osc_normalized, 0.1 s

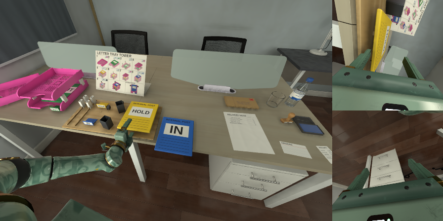R 169 -326 725, 41 0 -91, -2 100 -1, 110. L 504 371 823, 98 16 -15, 15 2 99, 90. Base. Head 20 44. Camera 134 28 1403, 68 25 -69, 34 -94 0

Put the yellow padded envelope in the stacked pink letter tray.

[0.000, 0.000, 0.000, 0.000, 0.000, 0.000, -1.00, 0.046, 0.005, 0.001, 0.000, 0.000, 0.000, -0.64, 0.000, 0.000, 0.000, 0.000, 0.000]
